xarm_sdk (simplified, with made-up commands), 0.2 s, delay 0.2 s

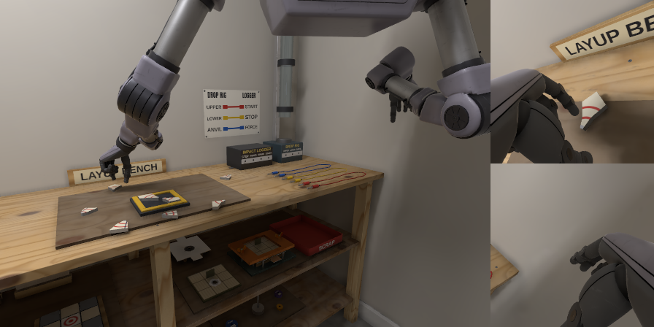R 329 -402 293, 20 -20 -96, 64 -71 28, 96, tips 15 -12 123, 26 105 124, 5 106 125, -16 106 122, -40 102 103. L 387 619 63, 2 3 -100, -39 -92 -3, 31, tips 15 -15 124, 23 -77 125, 5 -43 74, -11 -40 66, -27 -38 59. Base. Camera -583 233 338, 97 -8 -23, -9 -100 0
right.set_servo_cartesian([329.4, -401.6, 293.4, 163.7, -0.7, 42.4])
right.set_gripper_position(850)
right.move_thumb(15.0, -12.0, 123.1)
right.move_index(25.9, 105.4, 124.4)
right.move_middle(5.0, 106.3, 125.3)
right.move_ring(-16.1, 106.2, 121.7)
right.move_little(-39.7, 102.0, 103.2)
left.set_servo_cartesian([387.2, 618.7, 63.0, -178.1, -0.2, -22.7])
left.set_gripper_position(272)
left.move_thumb(14.9, -14.6, 124.5)
left.move_index(23.2, -77.4, 125.2)
left.move_middle(5.0, -43.4, 74.2)
left.move_ring(-11.3, -40.3, 65.9)
left.move_little(-27.0, -37.6, 59.5)
base.move(0.0, 0.0, 0.0)

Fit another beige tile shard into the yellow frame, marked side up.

right.set_servo_cartesian([329.3, -401.4, 293.2, 163.7, -0.7, 42.4])
left.set_servo_cartesian([422.9, 657.5, 55.5, -178.6, -0.1, -10.7])
left.move_thumb(15.0, -14.6, 124.5)
left.move_index(23.6, -77.4, 125.1)
left.move_middle(5.0, -43.4, 74.3)
left.move_ring(-11.5, -40.6, 65.3)
left.move_little(-27.4, -37.7, 58.7)
base.move(0.0, -0.1, 0.0)
